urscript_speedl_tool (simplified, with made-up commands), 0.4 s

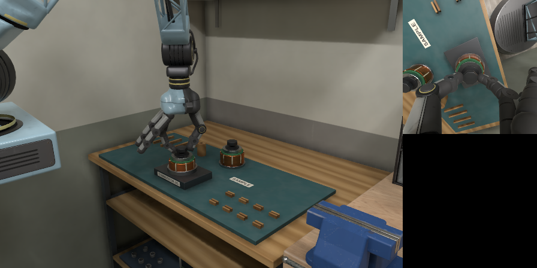R -69 379 1025, -1 100 0, -96 -1 -27, 30, tips 0 -27 176, 30 124 158, 0 26 178, -30 124 158. Camera 497, -1 32 95, 100 3 0

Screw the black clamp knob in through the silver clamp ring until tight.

speedl(in_tool([0.000, 0.000, -0.001, 0.00, 0.00, 0.44]), a=5)
rq_move(234)
set_thumb([0.000, 0.034, -0.016])
set_index([0.000, -0.023, 0.019])
set_middle([0.000, -0.047, -0.029])
set_ring([0.000, -0.020, 0.016])
